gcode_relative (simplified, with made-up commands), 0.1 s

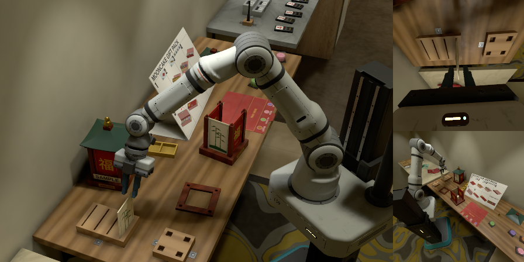R 591 -246 170, 31 15 -94, -57 82 -6, 22. Base. Camera 1015 732 1242, -44 -65 -62, -83 56 1

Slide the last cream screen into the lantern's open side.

G91 G1 X2.4 Y-0.3 Z-5.0 A0.5 B0.3 C-0.2 S22.2
